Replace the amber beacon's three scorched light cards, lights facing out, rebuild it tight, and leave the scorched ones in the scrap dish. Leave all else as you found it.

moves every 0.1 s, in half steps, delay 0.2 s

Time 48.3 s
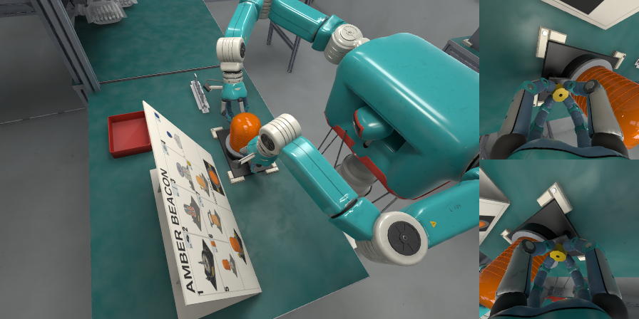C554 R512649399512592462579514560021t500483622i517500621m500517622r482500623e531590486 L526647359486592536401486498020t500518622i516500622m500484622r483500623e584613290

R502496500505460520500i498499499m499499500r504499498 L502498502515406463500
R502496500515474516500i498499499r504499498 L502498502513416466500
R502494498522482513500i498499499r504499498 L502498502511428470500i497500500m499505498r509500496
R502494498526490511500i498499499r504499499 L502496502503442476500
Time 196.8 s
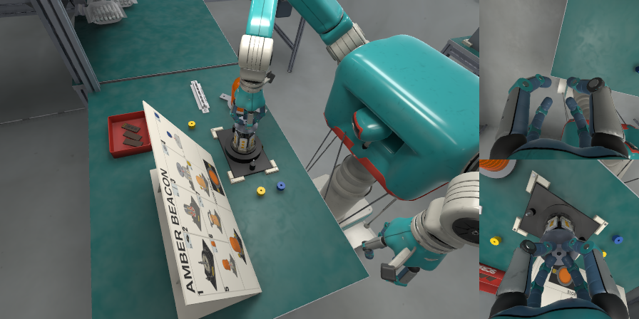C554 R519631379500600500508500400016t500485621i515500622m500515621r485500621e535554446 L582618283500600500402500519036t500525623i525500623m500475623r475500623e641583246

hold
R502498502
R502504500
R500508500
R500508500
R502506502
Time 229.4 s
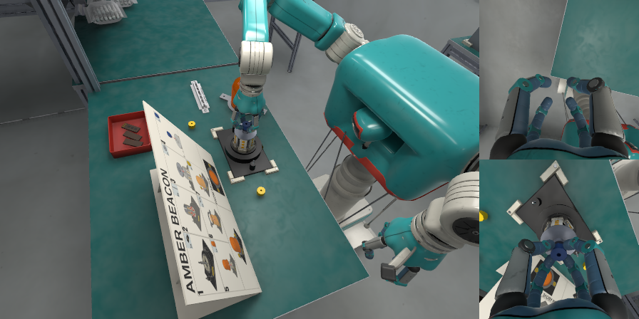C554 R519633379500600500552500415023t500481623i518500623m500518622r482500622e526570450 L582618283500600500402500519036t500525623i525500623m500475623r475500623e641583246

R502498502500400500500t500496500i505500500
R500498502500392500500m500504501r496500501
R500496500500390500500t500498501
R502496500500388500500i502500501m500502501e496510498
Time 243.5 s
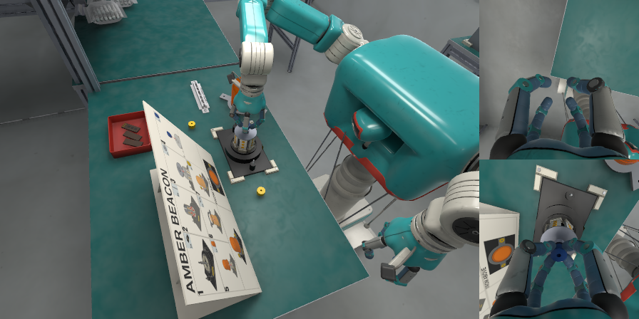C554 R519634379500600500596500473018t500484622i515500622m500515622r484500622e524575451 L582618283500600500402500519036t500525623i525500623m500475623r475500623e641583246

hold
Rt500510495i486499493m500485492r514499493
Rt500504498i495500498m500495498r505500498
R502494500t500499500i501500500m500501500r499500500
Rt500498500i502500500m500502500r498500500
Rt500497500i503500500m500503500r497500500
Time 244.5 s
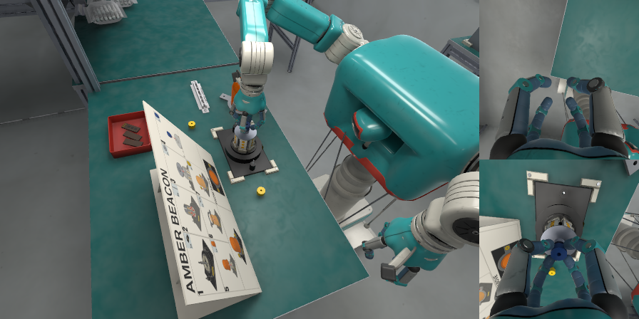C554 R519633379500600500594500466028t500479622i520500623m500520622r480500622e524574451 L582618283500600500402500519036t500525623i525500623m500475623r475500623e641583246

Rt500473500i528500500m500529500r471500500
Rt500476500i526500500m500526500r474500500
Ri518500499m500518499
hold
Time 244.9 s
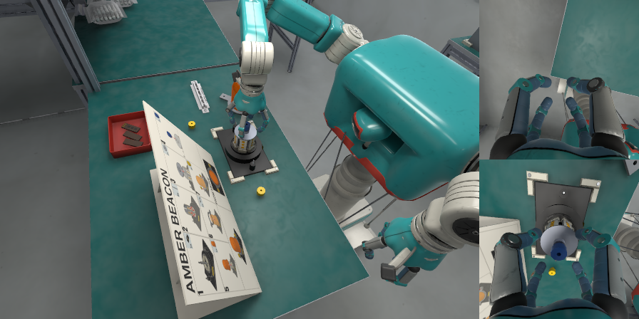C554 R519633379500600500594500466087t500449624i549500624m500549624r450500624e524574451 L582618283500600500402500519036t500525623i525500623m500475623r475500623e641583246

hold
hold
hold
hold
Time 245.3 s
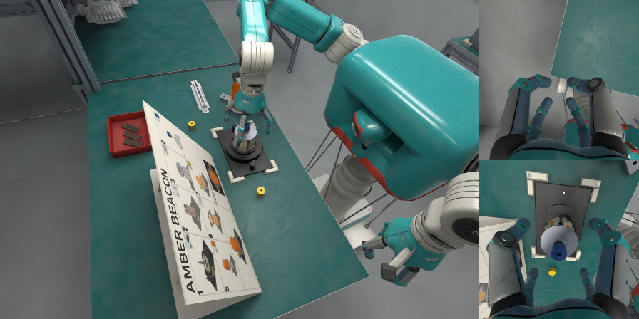C554 R519634379500600500594500466111t500438624i562500623m500562623r438500624e524574451 L582618283500600500402500519036t500525623i525500623m500475623r475500623e641583246

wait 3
R500494500
R500476500
R502458502
R502452512500494502500
R503456526500484500500
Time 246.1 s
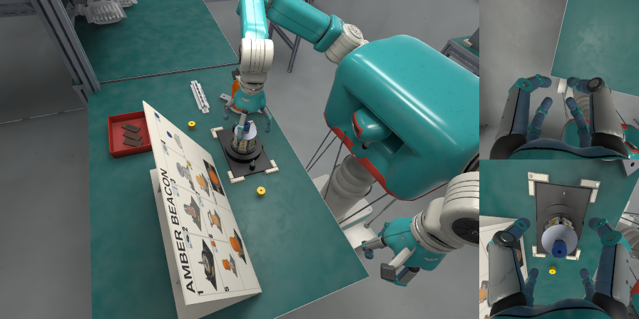C554 R519629379500600500594500466111t500438624i563500623m500562623r438500624e525573451 L582618283500600500402500519036t500525623i525500623m500475623r475500623e641583246

R502474552500468500500
R503488576500452500500
R502496602502436500500
R502498616502426500500e532510609
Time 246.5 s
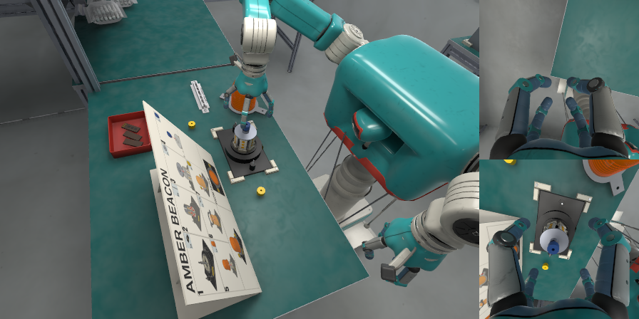C554 R519624389499600500599500488111t500438624i563500623m500562623r438500624e527572461 L582618283500600500402500519036t500525623i525500623m500475623r475500623e641583246

R502498622500422500500
R502498622500422498500
R502504618502418498500
R502510608502416500500
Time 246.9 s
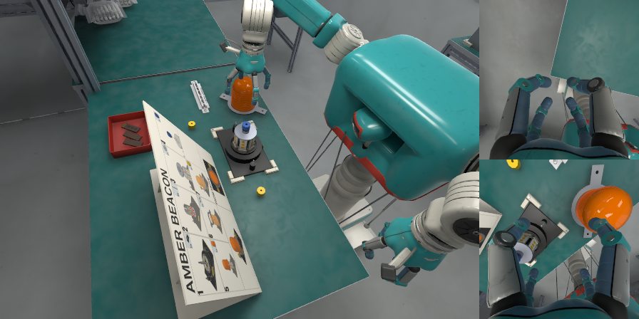C554 R519624415500600499590501543111t500438624i563500623m500562623r438500624e536575485 L582618283500600500402500519036t500525623i525500623m500475623r475500623e641583246

R501522584500420500500
R502532558500428500500
R501534530502446500500
R500528510502464500500
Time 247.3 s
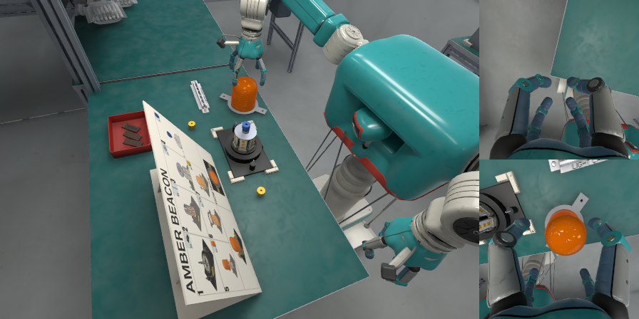C554 R520629433500600499552501585111t500438624i563500623m500562623r438500624e547579501 L582618283500600500402500519036t500525623i525500623m500475623r475500623e641583246

R500514502500480500500
hold
R502498500
hold
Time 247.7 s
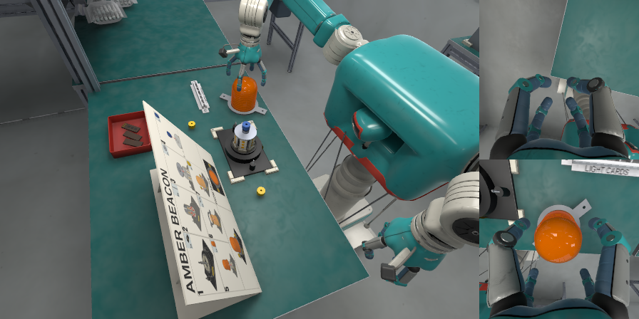C554 R519633435500600500537500593111t500438624i563500623m500562623r438500624e548580502 L582618283500600500402500519036t500525623i525500623m500475623r475500623e641583246

hold
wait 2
R502512500
R502528500
R502540500
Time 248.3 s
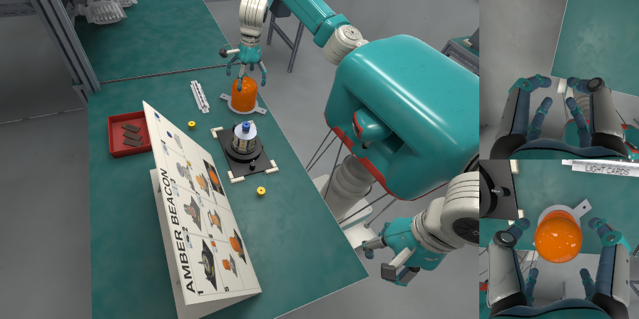C554 R520634434500600500537501593111t500438624i563500623m500562623r438500624e548580502 L582618283500600500402500519036t500525623i525500623m500475623r475500623e641583246

R502544500
R502540500
R502530500
R500514500
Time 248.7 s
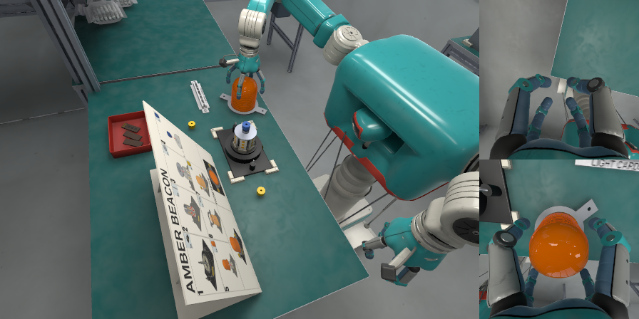C554 R520643434500600500537500593111t500438624i563500623m500562623r438500624e547582501 L582618283500600500402500519036t500525623i525500623m500475623r475500623e641583246

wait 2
Rt500505500i496500500m500495500r503500500
Rt500512500i488500500m500488500r511500500
Ri488500500m500488500
Rt500508500i488500500m500489500r511500500
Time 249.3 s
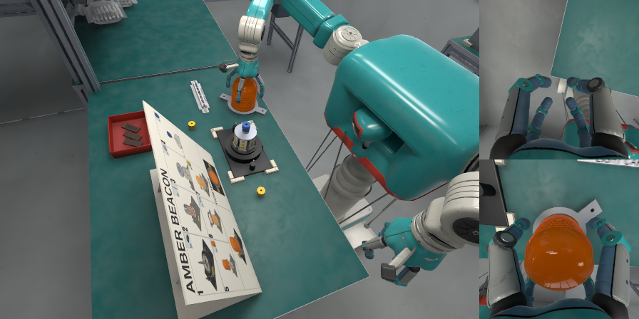C554 R520645434500600500537500593107t500440624i561500623m500560623r439500624e546583501 L582618283500600500402500519036t500525623i525500623m500475623r475500623e641583246

Ri495500500m500495500r504500500
Rt500491500i501500500m500499500r504500500
Rt500497500i494500500m500493500r505500500
R502498500t500503500i486500499m500486499r513500499
Rt500512500i479500498m500480498r519500498
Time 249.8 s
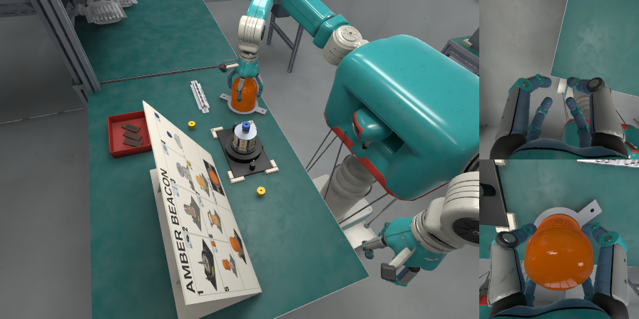C554 R520645434500600500537500593094t500444624i552500623m500551623r449500623e546583501 L582618283500600500402500519036t500525623i525500623m500475623r475500623e641583246

hold
R502494500t500507500
R502478500
R502456498
R502432492500506500500e502480492
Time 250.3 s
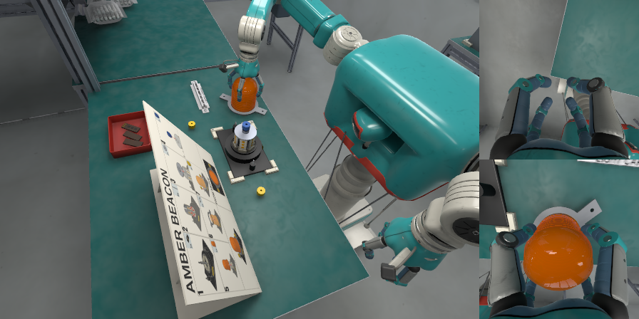C554 R520645434500600500537500593087t500448624i550500623m500548623r450500623e546582501 L582618283500600500402500519036t500525623i525500623m500475623r475500623e641583246

R501414484500510500500
R501402476500512500500
R501400474500514500500
R501406462500518500500
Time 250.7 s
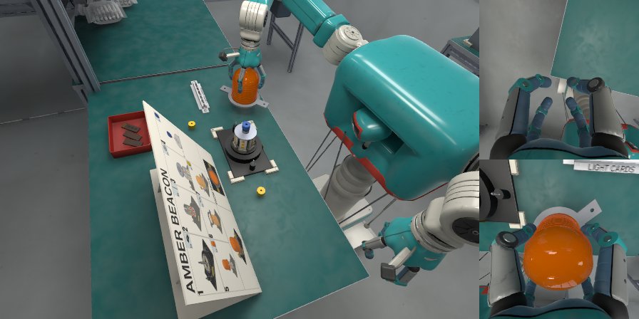C554 R520630432500600500541501591087t500448624i550500623m500548623r450500623e546578499 L582618283500600500402500519036t500525623i525500623m500475623r475500623e641583246

R502416448500522500500
R502436430500528500500e462470433
R501458414500534500500e459470421
R501478404500538500500e459476413
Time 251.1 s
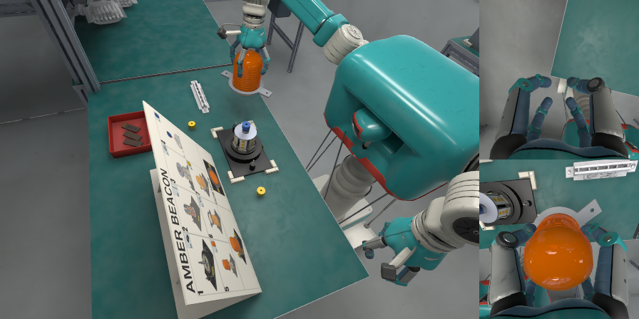C554 R520611422500600499554501584087t500448624i550500623m500548623r450500623e539573488 L582618283500600500402500519036t500525623i525500623m500475623r475500623e641583246

R501490400500538500500e463480409
R500496398500538502500
R503498400500538502500
R503500406498536500500
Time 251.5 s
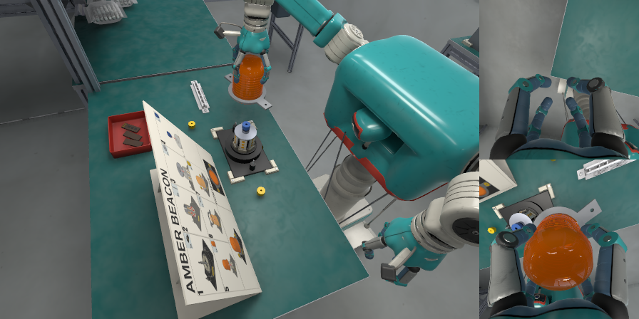C554 R519608401500600500575500566087t500448624i550500623m500548623r450500623e531568468 L582618283500600500402500519036t500525623i525500623m500475623r475500623e641583246

R501502420498532500500
R500508442500522502500
R501518466500512502500
R502538486498506500500
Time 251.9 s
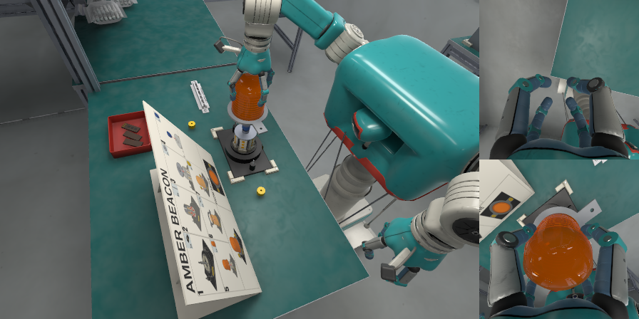C554 R519609382500600500589500545087t500448624i550500623m500548623r450500623e528566452 L582618283500600500402500519036t500525623i525500623m500475623r475500623e641583246

R502554498
R502550502
R502536500
R502518500
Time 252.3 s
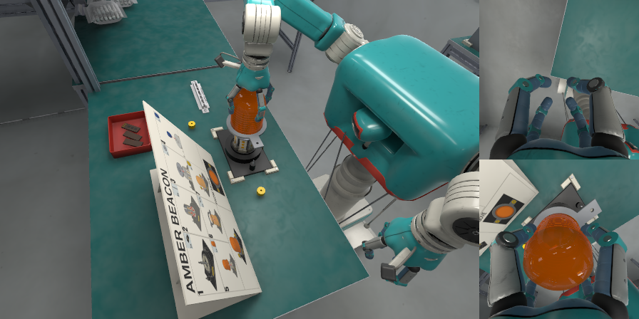C554 R519618379500600500591500541087t500448624i550500623m500548623r450500623e526571451 L582618283500600500402500519036t500525623i525500623m500475623r475500623e641583246

R502504502
hold
hold
Ri481501498r518501498
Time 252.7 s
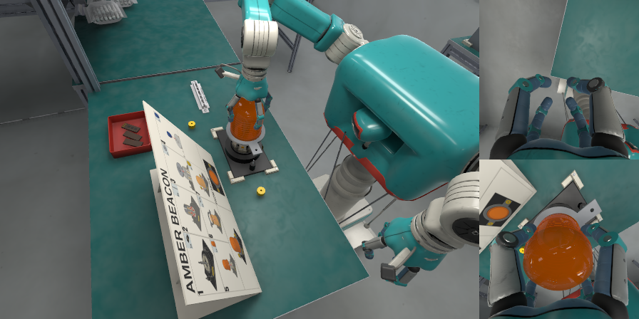C554 R519622379500600500591500542087t500448624i550500623m500548623r450500623e525572451 L582618283500600500402500519036t500525623i525500623m500475623r475500623e641583246

Ri481501498r518501498
Ri481501498r518501498
Ri481501498r518501499
Ri481501498r518501499
Ri481501498r518502499
R502500500i481502498r518502498
R502512500i481502498r518502498
R502526500i481502498r518502498e498504498
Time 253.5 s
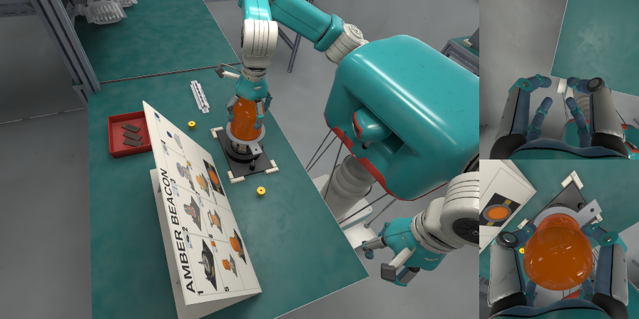C554 R519622379500600500591500542087t500448624i550500623m500548623r450500623e525572451 L582618283500600500402500519036t500525623i525500623m500475623r475500623e641583246

R500532500i481502498r518502498
R500530500i481502498r518502498
R502526500i481502498r518502498
R502518500i481502498r518502498
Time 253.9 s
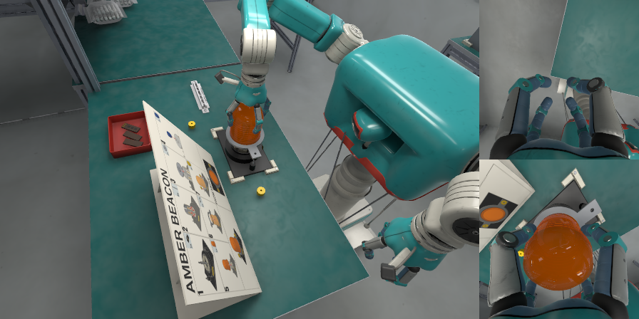C554 R519629379500600500591500542087t500448624i550500623m500548623r450500623e524574451 L582618283500600500402500519036t500525623i525500623m500475623r475500623e641583246

R502508500i481502498r518502498
Ri481502498r518502498
Ri481502498r518502498
Ri481502498r518502498
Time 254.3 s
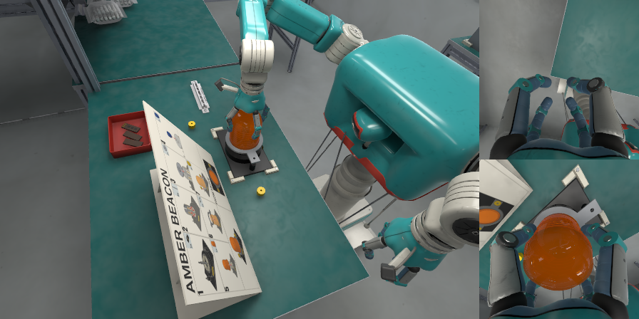C554 R519633379500600500591500542087t500448624i550500623m500548623r450500623e524575451 L582618283500600500402500519036t500525623i525500623m500475623r475500623e641583246

R502496502i481502498r518502498
R502500502i481502498r518502498
R502502500i481502498r518502498
R502504500i481502498r518502498
R502506500i481502498r518502498
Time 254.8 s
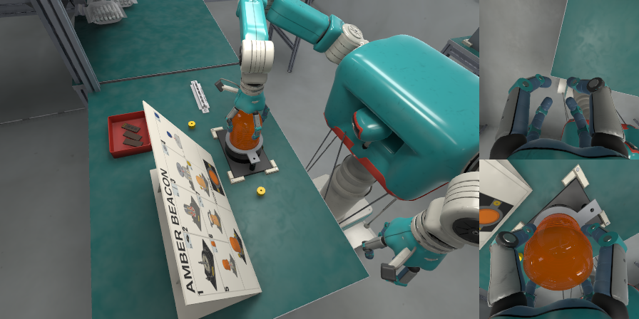C554 R519633379500600500591500542087t500448624i550500623m500548623r450500623e524575451 L582618283500600500402500519036t500525623i525500623m500475623r475500623e641583246

R500506502i481502498r518502498
R500508500i481502498r518502498
R500508500i481502498r518502498
R502508500i481502498r518502498
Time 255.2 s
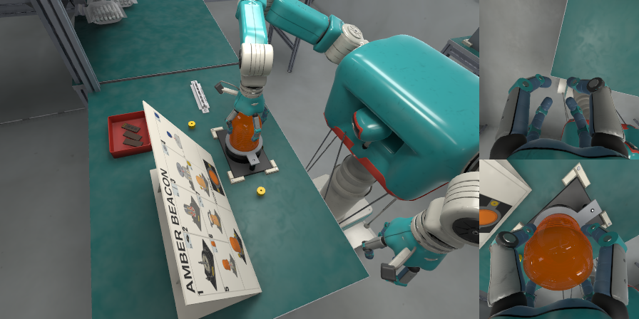C554 R519635379500600499591500542087t500448624i550500623m500548623r450500623e523576451 L582618283500600500402500519036t500525623i525500623m500475623r475500623e641583246

R502508502i481502498r518502498
R502496500i481503498r518503498
R502496502i481503499r518503499
Ri481503499r518503499
R502496502i481503498r518503498
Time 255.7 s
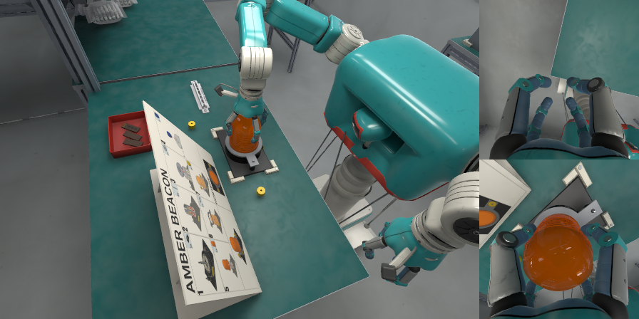C554 R519636378500600500591500542087t500448624i550500623m500548623r450500623e523577451 L582618283500600500402500519036t500525623i525500623m500475623r475500623e641583246

Ri481503498r518503498
Ri481503498r518503498
Ri481503498r518503498
Ri481503498r518503498
R500498500i481503498r518503498
Ri481503498r518503498
R502498498i481503498r518503498
Ri481503498r518503498
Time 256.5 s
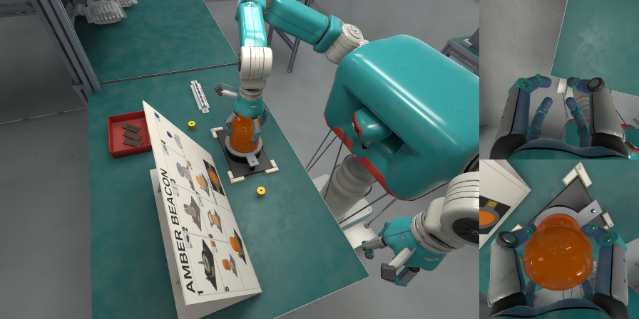C554 R519636378500600500591500542087t500448624i550500623m500548623r450500623e523577451 L582618283500600500402500519036t500525623i525500623m500475623r475500623e641583246

R504498500i481503498r518503499
R504498502i481503498r518503498
R504498504i481503498r518503498
R502498504i481503498r518503498
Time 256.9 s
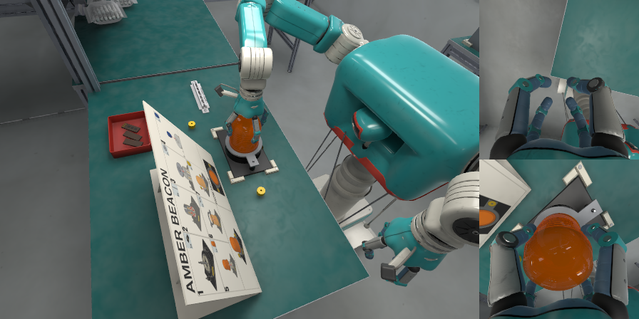C554 R519636378500600500591500542087t500448624i550500623m500548623r450500623e523577451 L582618283500600500402500519036t500525623i525500623m500475623r475500623e641583246

R500500504i481503498r518503498
R498498502i481503498r518503498
Ri481503498r518503498
R500498500i481503498r518503498
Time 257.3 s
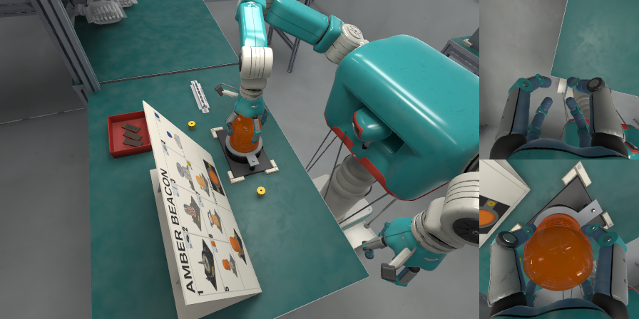C554 R519636379500600500591500542087t500448624i550500623m500548623r450500623e523577451 L582618283500600500402500519036t500525623i525500623m500475623r475500623e641583246

R500498498i481503498r518503498
Ri481503498r518503498
R502498500i481503498r518503498
Ri481503498r518503498
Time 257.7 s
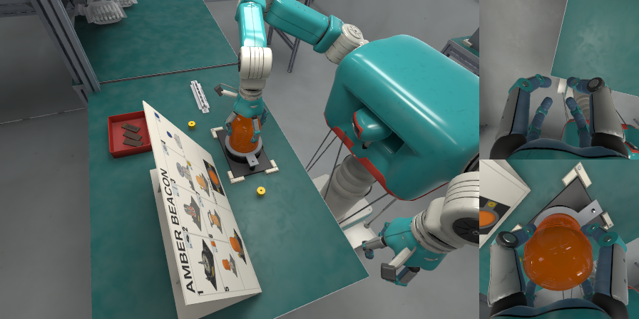C554 R519637379500600500591500542087t500448624i550500623m500548623r450500623e523577451 L582618283500600500402500519036t500525623i525500623m500475623r475500623e641583246

Ri481503498r518503498
Ri481503498r518503498
Ri481503498r518503498
Ri481503498m500482498r518503498
R502502500i481503498r518503498
R502506500i481503498r518503498
R502496500i481503499r518503499
Ri481503499r518503499
Ri481503498r518503499
Ri481503498r518503499
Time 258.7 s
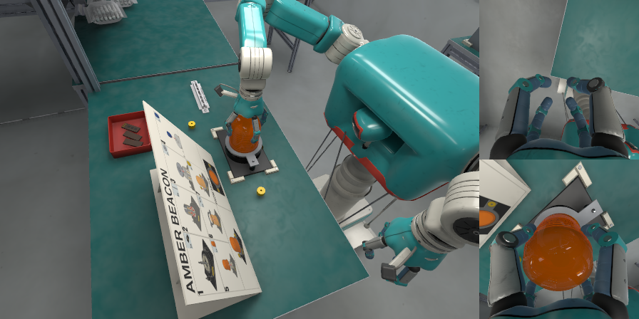C554 R519636379500600500591500542087t500448624i550500623m500548623r450500623e523577451 L582618283500600500402500519036t500525623i525500623m500475623r475500623e641583246

Ri481503498r518503499
Ri481503498r518503498
Rt500506500i482503499m500483499r517503499
R502498502t500503500i491501500m500492500r508501500
Rt500499500i501500500m500500501r499500500
Rt500498500i502500500m500501500r498500500
Rt500497500i503500500m500502500r497500500
Rt500496500i503500500m500503499r497500500
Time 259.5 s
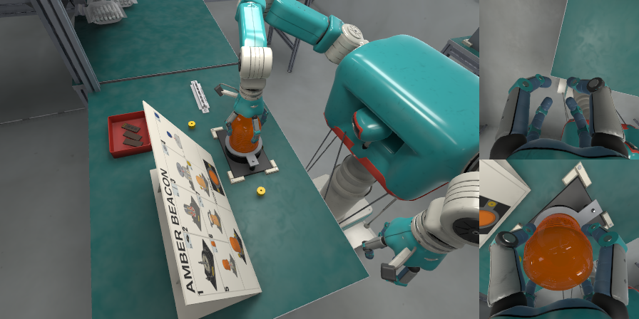C554 R519636379500600500591500542090t500446624i552500623m500550623r448500623e523577451 L582618283500600500402500519036t500525623i525500623m500475623r475500623e641583246

Rt500496500i505500500m500507500r496500500
Rt500498500m500506500
hold
Rt500501499i501500500
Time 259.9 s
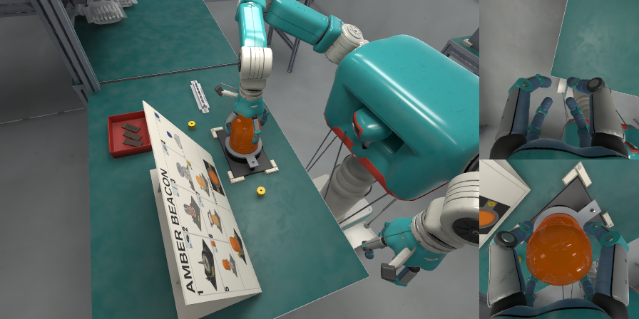C554 R519637379500600500591500542100t500442624i556500623m500555623r445500623e523577451 L582618283500600500402500519036t500525623i525500623m500475623r475500623e641583246

Rr499500500
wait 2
Rt500497500i503500500m500503500r497500500
hold
Rr497500500
hold
R502494500
R502480500
R502462500
